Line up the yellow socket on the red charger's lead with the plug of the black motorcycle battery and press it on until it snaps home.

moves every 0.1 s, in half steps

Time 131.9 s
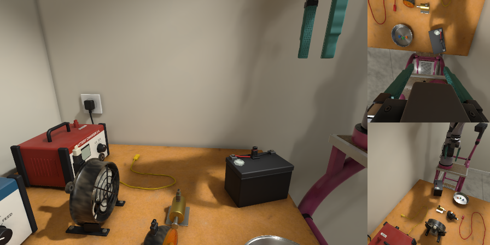C518 R565498352500600500511500599080e654398367

R502498499
R493502504
R479506512501500502500
R454514528502500506500
R427524544500500508500
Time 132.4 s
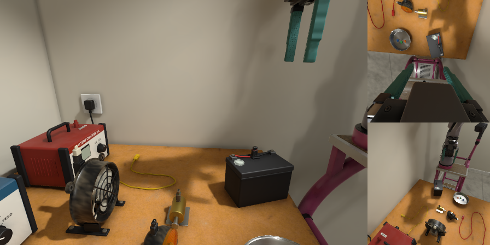C518 R559500355498600500511500599080e649397366

R409534555501500510500
R405538560502500514500
R403540561502500516500
R403544561502500516491
R402546559502508516500
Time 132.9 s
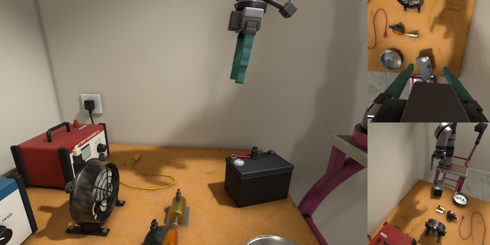C518 R530512373486599501512500599080e624398366

R402548559503518518482
R404550558505530517500
R404552558505540517472
R404554556507546519500
R408556557509552518492
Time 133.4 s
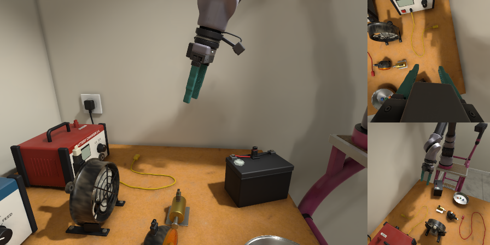C518 R504527390474596514544499590044e597404366

R409560555509556516500
R411562552511560516496
R412564550515564515500
R414564549516564512500
R418568548516564512500
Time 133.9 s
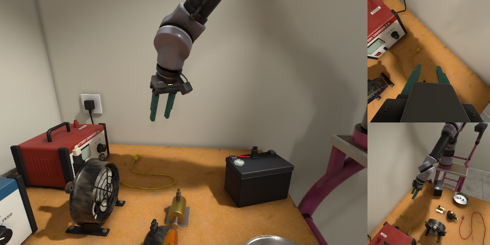C518 R479546405479590539587499550040e566425351

R422572547515566510500
R425574542516564506500
R428578541516560504500
R441578535514550504500
R452574530511540503500
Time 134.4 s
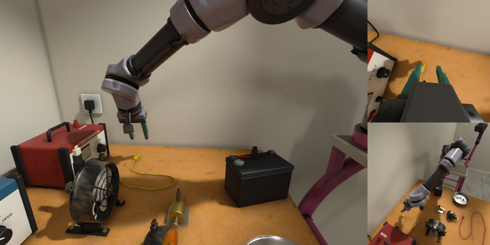C518 R461568417502582557600499497040e539467342

R466558520509526502500
R480540512
R491518505
hold
hold
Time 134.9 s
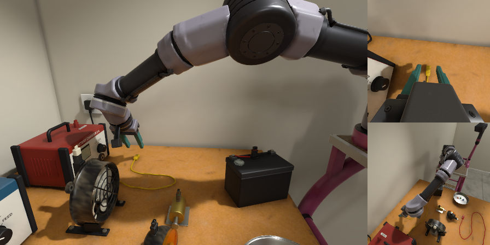C518 R456576419506581559599500489040e533483346

hold
R502498499
hold
R504496499
R504494499
hold
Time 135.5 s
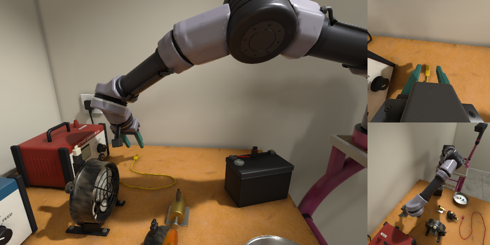C518 R457575419506581559599500490040e533482346

hold
R502500499
R500510500500502500500
R500522500
R502534499
R502540499
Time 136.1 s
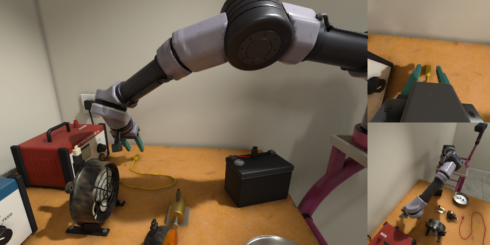C518 R456579419507581559599500489040e532486346

R502532499498500501500
R502520499
R502510499500500500500
R502506499
hold
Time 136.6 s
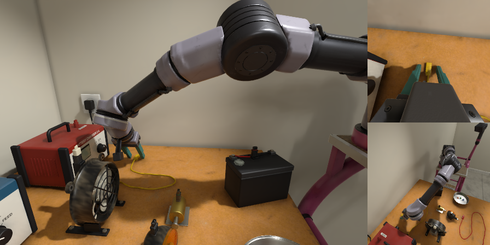C518 R456587419507581558599500489040e531490347

hold
R501496498500500500460
hold
hold
hold
hold
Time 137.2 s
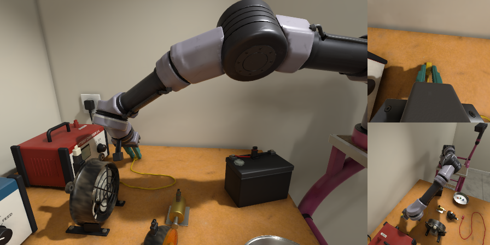C518 R456587419507581558599500489015e531490347

hold
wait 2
R502480499
R505458495
R514428482494498502500
R527408470486496502500
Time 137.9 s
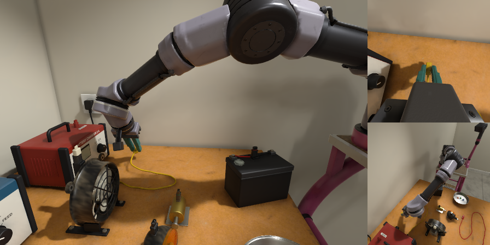C518 R458576416505583556599500490015e533482345

R542400457474496503500
R555406445463494502500
R568414439455490502500
R580424436451488502500
R590432437448490500500
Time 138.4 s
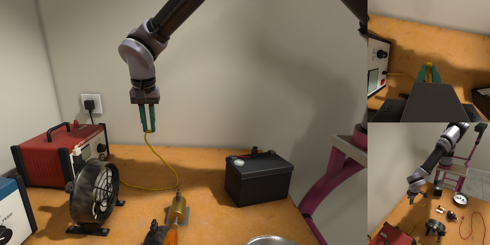C518 R476553401500598521600501499015e550443352

R597440437446488499500
R606448441443488497500
R611454444443488495500
R616460446443488495500
R619468450444488493500
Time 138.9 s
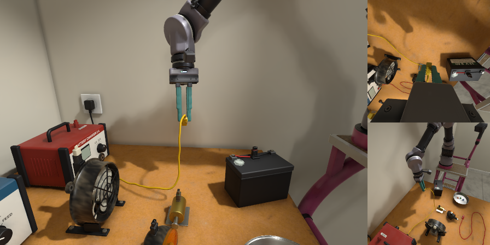C518 R505540386502596470600501510015e571419373

R622476455443488491500
R623486459443488491500e529490558
R626496462445488491500
R623504465449488489500
R608516471456490490500
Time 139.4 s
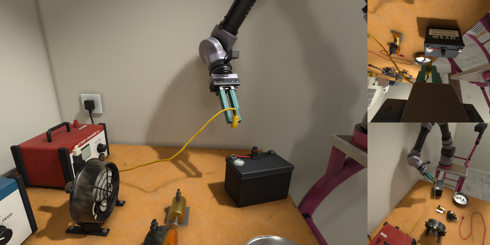C518 R538539375514570430598501520015e580416388

R589524475462492492500
R560526483476494494500
R532520489
R515510494498498499500
R507502496
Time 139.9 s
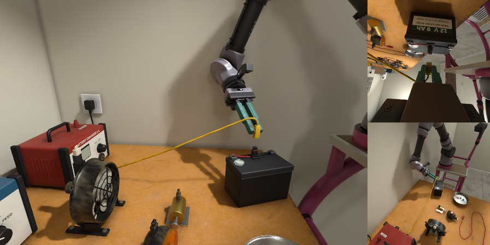C518 R549545372519558421597500524015e576422397

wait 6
R501498496
hold
hold
hold
hold
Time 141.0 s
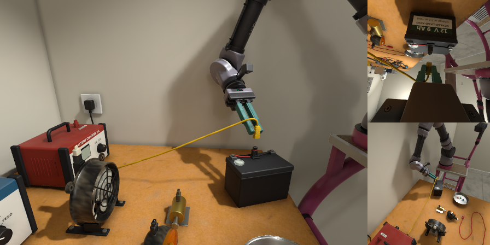C518 R549545372519558421597500524015e576422397

R501506498
R501514498
R504520499499500498500
R504520499
R501516498
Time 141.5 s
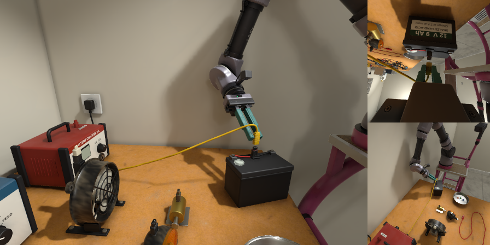C518 R549549372520558421597499524015e573425399

R501512498
R501510498
R501508498
R501508498
R501510498
